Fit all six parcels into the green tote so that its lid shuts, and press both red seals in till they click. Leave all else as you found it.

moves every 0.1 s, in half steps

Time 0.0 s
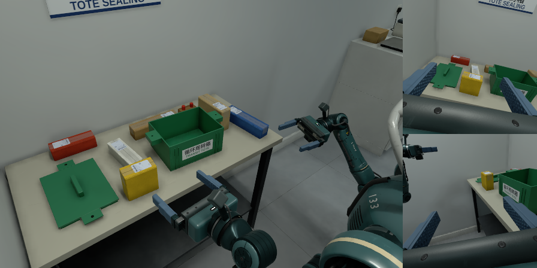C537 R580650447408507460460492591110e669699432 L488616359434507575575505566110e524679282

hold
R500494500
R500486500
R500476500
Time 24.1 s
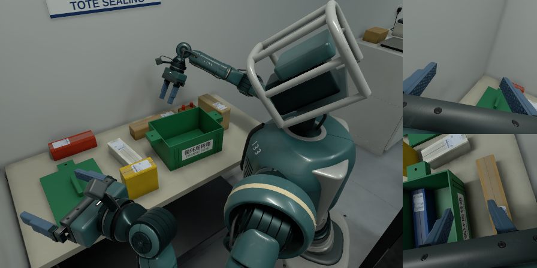C537 R464650508465586463444513582060e552631512 L431602340409507540541505591110e497664285

hold
hold
hold
hold
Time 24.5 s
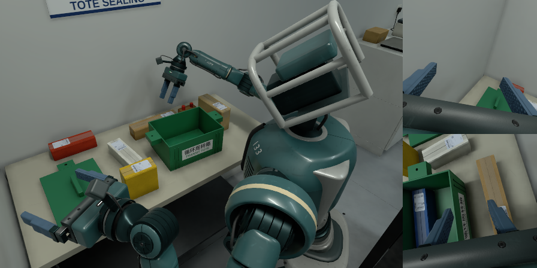C537 R465650508465586463444512582060e552631512 L432601339409507540541505591110e497664285

hold
R499508514503500503516
R495518531505500506500
R494528548508498509500
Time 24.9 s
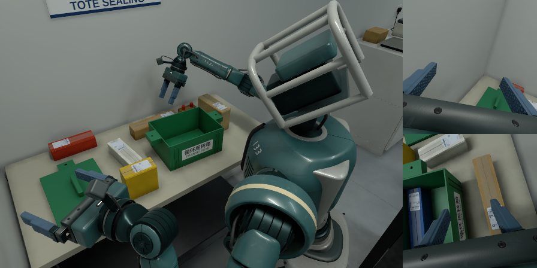C537 R465652511463586465443509582074e553631512 L432601339409507540541505591110e497664285

R493532558511498512500
R494528548509498510500
R495518531505500506500
R496508514503500503500
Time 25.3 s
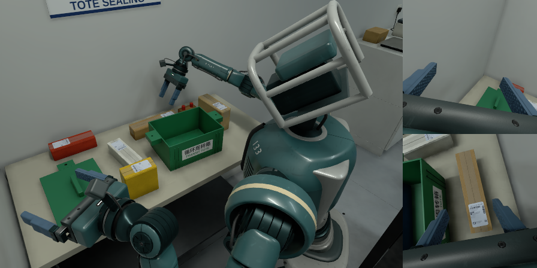C537 R464658521458585469442501581076e554633512 L432601339409507540541505591110e497664285

hold
R500500500
hold
R500502500
R495510497
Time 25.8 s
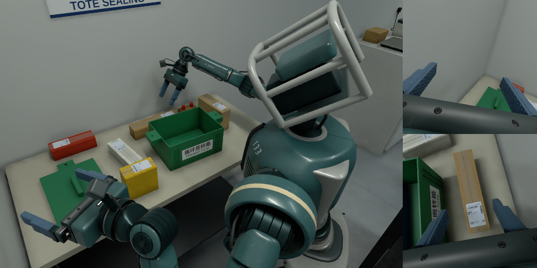C537 R463658522457585470442500581076e554633512 L432601339409507540541505591110e497664285

R486522491
R475540484
R467558478
R465566475
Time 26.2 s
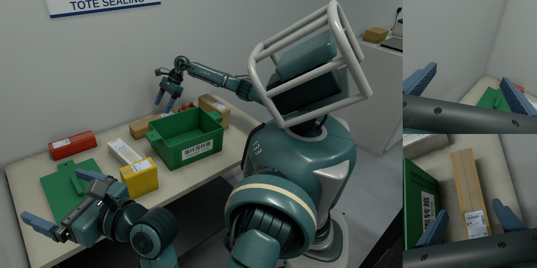C537 R457668518458585469442500581076e551636510 L432601339409507540541505591110e497664285

R466560477500498500497
R471554480
R475542484500500500497
R485530489
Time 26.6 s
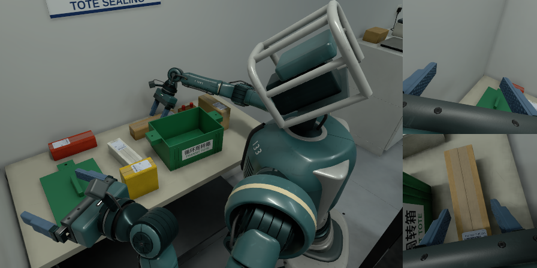C537 R451679514458585469441500580070e546640507 L432601339409507540541505591110e497664285

R492518494500500500497
R496508498
hold
hold
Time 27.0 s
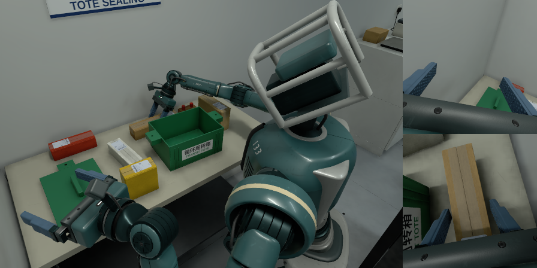C537 R451681513458585469441500580067e545641506 L432601339409507540541505591110e497664285

R500500500500502500497
hold
R500500500500500500497
hold
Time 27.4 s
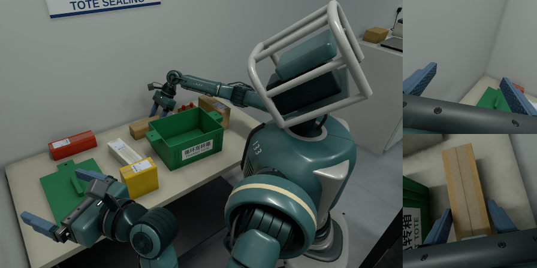C537 R451681513458585469441500581061e545641506 L432601339409507540541505591110e497664285

R500498500500500500497
hold
R500500500500500500497
hold
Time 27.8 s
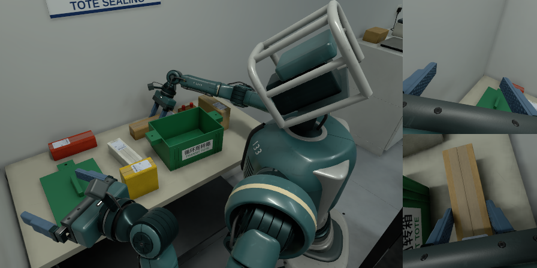C537 R451681513458585469441500581055e545641506 L432601339409507540541505591110e497664285

R500500500500500500497
hold
R500502500500500500497
hold
R500502500500500500497
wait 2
R500490500
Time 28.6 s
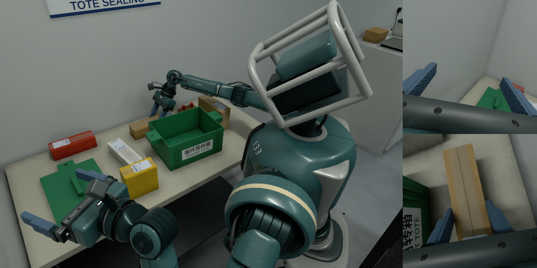C537 R451681513458585469441500581054e545641506 L432601339409507540541505591110e497664285

R500476500
R500450500
R501430499
R500420500
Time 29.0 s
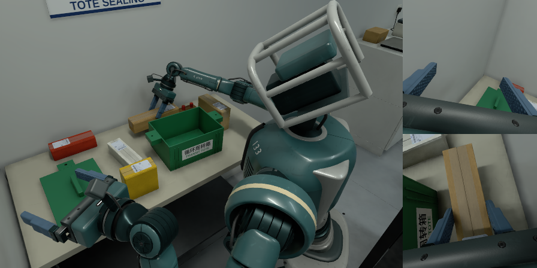C537 R451669513458585469441500581054e544637507 L432601339409507540541505591110e497664285

R501418499
R507420493497500500500
R515422484495500497500
R530432468492502494500
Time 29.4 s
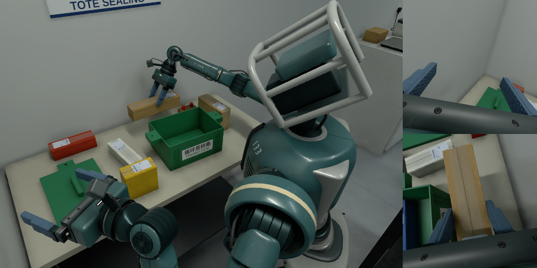C537 R453652511459585467442503581054e544630508 L432601339409507540541505591110e497664285

R545444454486504491500
R557458441484504488500
R563468433484504488500
R568480429481504488500
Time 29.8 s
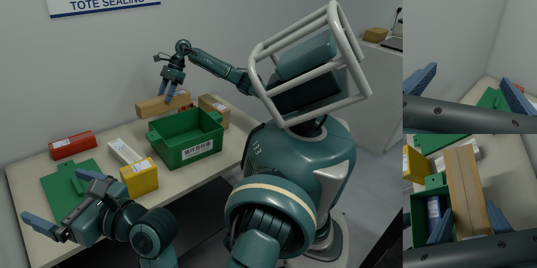C537 R466643497465584459446517582054e551630512 L432601339409507540541505591110e497664285

R569490427481504488500
R563496436484504488500
R551500446486504491500
R535500461489502494500
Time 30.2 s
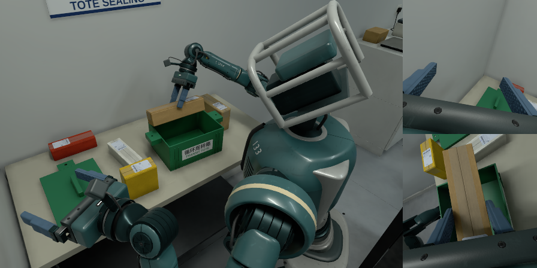C537 R478643484469581451450530581054e561633515 L432601339409507540541505591110e497664285

R521500476
R511500488496500498500
hold
hold
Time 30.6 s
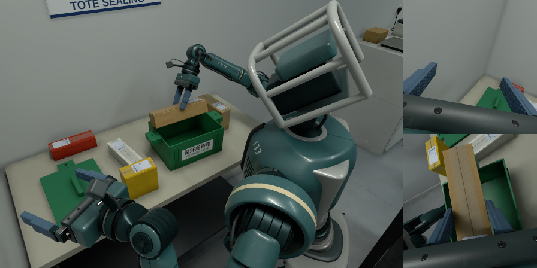C537 R480643482470580449451533580054e563634515 L432601339409507540541505591110e497664285

hold
R509500492501500499500
R519500483502500496500
R537502470503500492500
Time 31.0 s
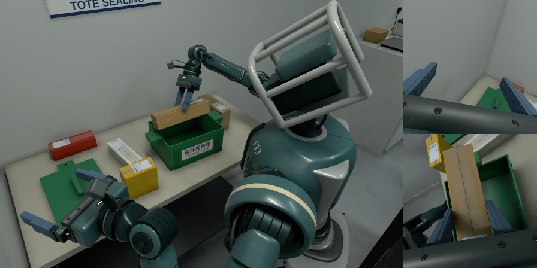C537 R483643479472582450451533581054e564634515 L432601339409507540541505591110e497664285

R549502459505500490500
R546502462505500493500
R533502471503498495500
R518512484
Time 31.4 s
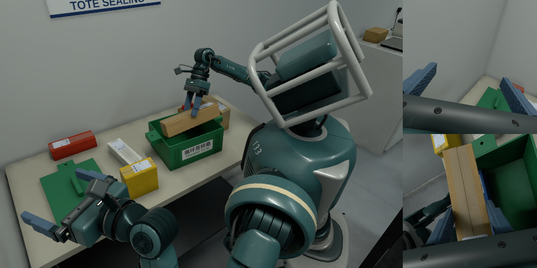C537 R491644472476585452453533582054e568633516 L432601339409507540541505591110e497664285

R505524493
R495526497
R489520494
R492522494497500503500
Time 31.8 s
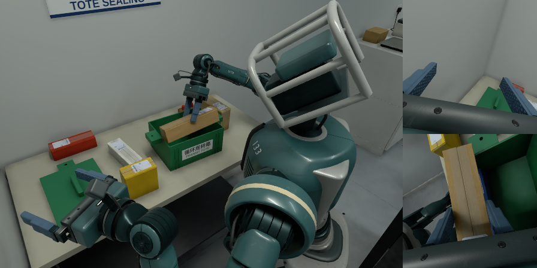C537 R490649471477584452453533582054e569635516 L432601339409507540541505591110e497664285

R501530499495500507500
R506540500495500510500
R508544500494500511500
R507538499
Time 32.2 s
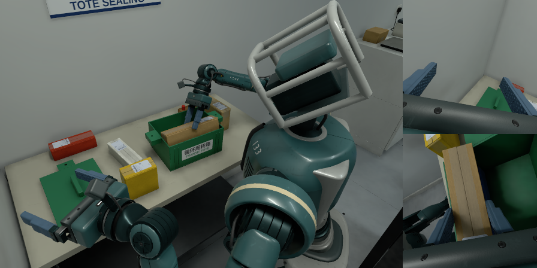C537 R492658471471581449450533580054e576638516 L432601339409507540541505591110e497664285

R504528499
R500522500
R501520501
R501512501
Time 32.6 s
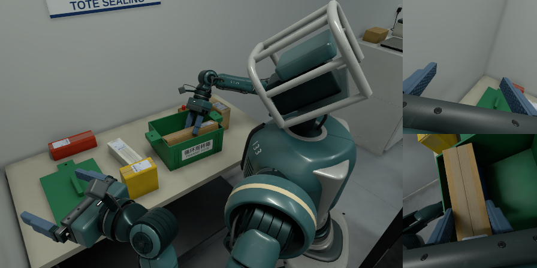C537 R492664471471581449450533580054e579639516 L432601339409507540541505591110e497664285

R500506500
hold
hold
R500500500500502500506
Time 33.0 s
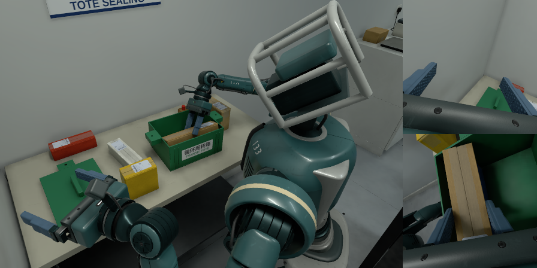C537 R492664471471581449450533580054e579640516 L432601339409507540541505591110e497664285

hold
hold
R500502500
R500500500
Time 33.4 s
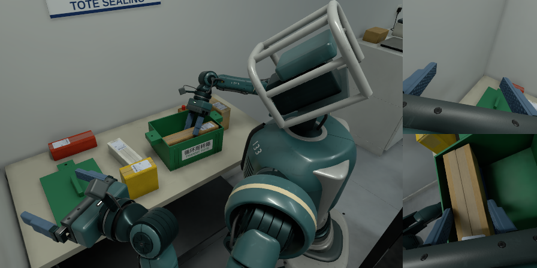C537 R492664471470581449451533581060e579640516 L432601339409507540541505591110e497664285

R500496500
R499488501
R499478501
R500470503
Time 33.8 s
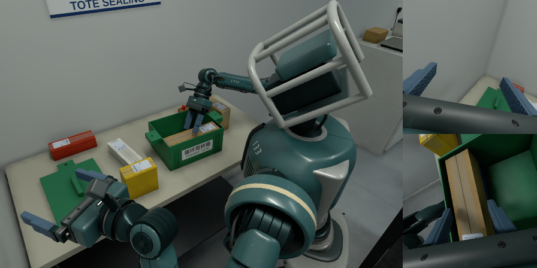C537 R492661471470581449451533581060e578639516 L432601339409507540541505591110e497664285

R500472503
R500478500
R499488499
R500496500
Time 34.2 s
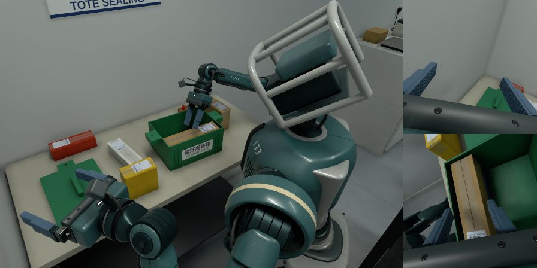C537 R492657471470581449451533581060e577638516 L432601339409507540541505591110e497664285

hold
hold
R503500497500498500520
R505502493
R508504488
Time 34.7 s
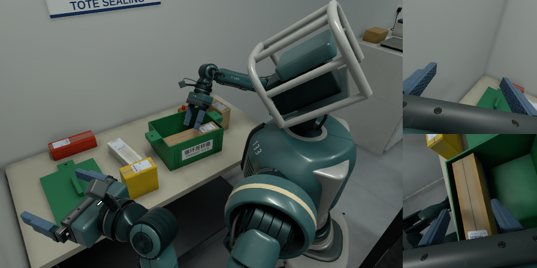C537 R492657470471581449450533580076e577638516 L432601339409507540541505591110e497664285

R509508484
R506516489
R503524495
R503522497
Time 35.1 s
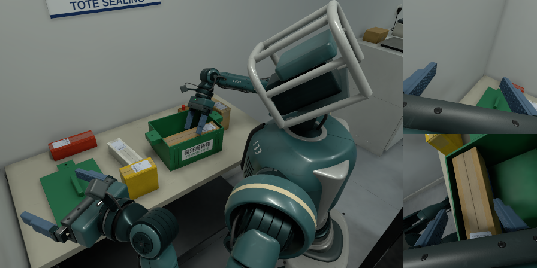C537 R494661468471581449450533580080e579639516 L432601339409507540541505591110e497664285

R503516495
R505508490
R508504488
R508502488
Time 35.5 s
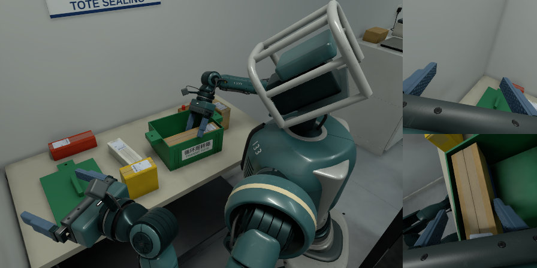C537 R495662466470581449450533580080e580639516 L432601339409507540541505591110e497664285

R506500489
R503494495
R500490500
R498480504
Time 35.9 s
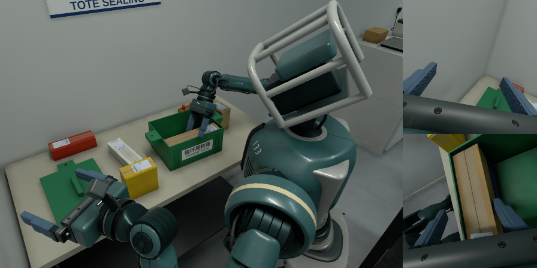C537 R496661465471581449450533580080e580639516 L432601339409507540541505591110e497664285

R497472505
R497474505
R497480503
R499488501
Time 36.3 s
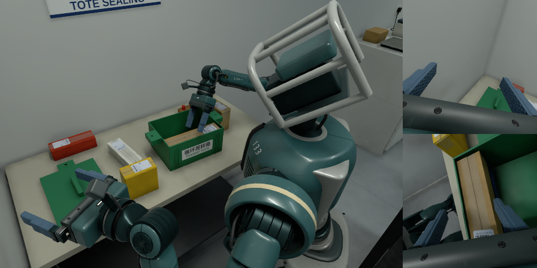C537 R495656466471581449450533580080e578638516 L432601339409507540541505591110e497664285

hold
R500500500
hold
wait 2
R492498491501500501496
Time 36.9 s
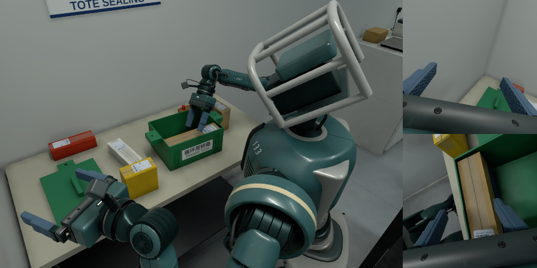C537 R495655466470581449450533580080e578637516 L432601339409507540541505591110e497664285

R481496479504500502500
R464492463508500503500
R451486448511500506500
R441484437514500506500
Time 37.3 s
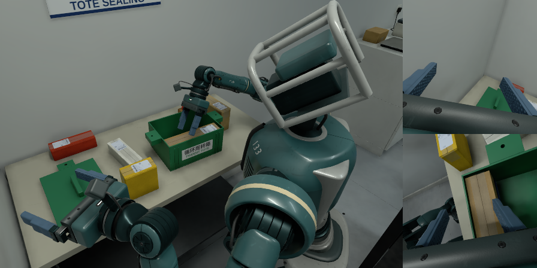C537 R486653456468583454449526582076e567639515 L432601339409507540541505591110e497664285

R437484433515500508500
R435482430516498509500
R435482430516498509500
R436482431514500509500
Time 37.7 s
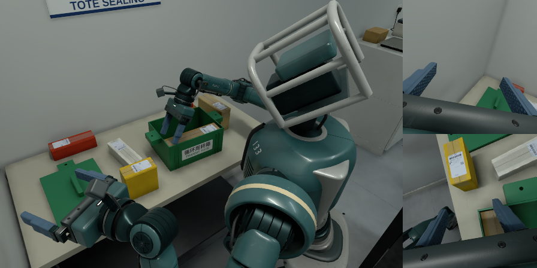C537 R471649441463586464447512584076e544637507 L432601339409507540541505591110e497664285

R437482433514500509500
R445484442512498508500
R455486452511498506500
R469490469507500505500
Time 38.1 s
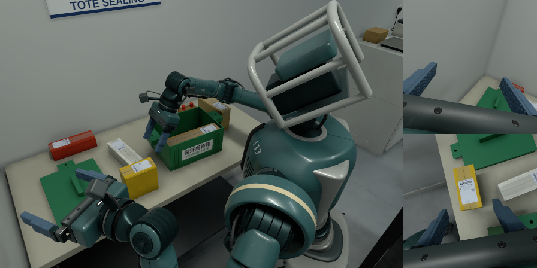C537 R460646429459587472446502584076e528632496 L432601339409507540541505591110e497664285

R483496481504500504500
R492498491
hold
hold
hold
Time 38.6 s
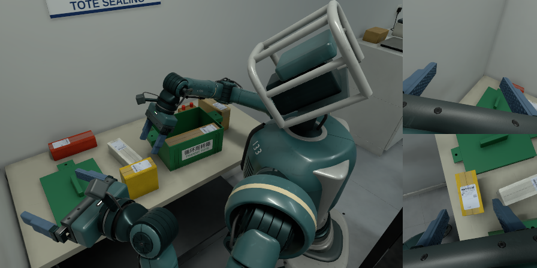C537 R458646427458586473446500584076e526631494 L432601339409507540541505591110e497664285

R496510498
R492522494
R484538488
R476552482
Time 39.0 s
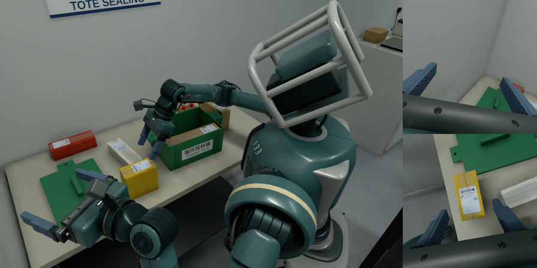C537 R456652425458586473446500584076e525633493 L432601339409507540541505591110e497664285

R474556480500502500500
R476556482500502500497
R478548485500500500500
R481538488500500500497
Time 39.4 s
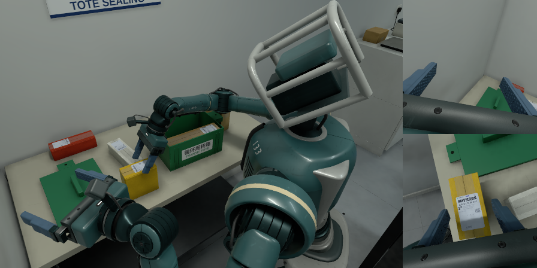C537 R450663422458587473446500584070e523638489 L432601339409507540541505591110e497664285

R486526491
R493516495500500500497
R497506500
hold
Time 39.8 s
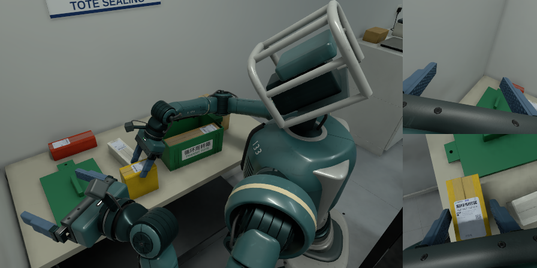C537 R449666421458587473446500584067e523640487 L432601339409507540541505591110e497664285

R500500500500500500497
hold
R500500500500500500497
hold
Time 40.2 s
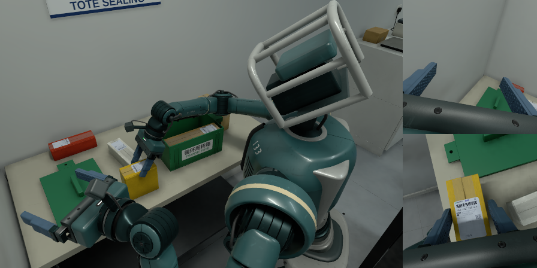C537 R449666421458587473446500584061e523640487 L432601339409507540541505591110e497664285

R500500500500500500497
hold
R500500500500500500497
hold
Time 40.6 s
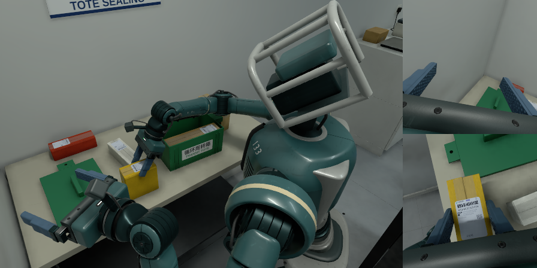C537 R449666421458587473446500584055e522640487 L432601339409507540541505591110e497664285

R500500500500500500497
hold
R500500500500500500497
hold
R500500500500500500497
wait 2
R499488501500502500500
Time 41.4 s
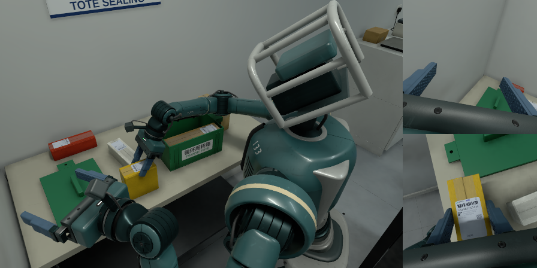C537 R449666421458587473446500584054e522640487 L432601339409507540541505591110e497664285

R499472501500506500500
R500444503497516500500
R503424506497526500500
R506414513497538500500
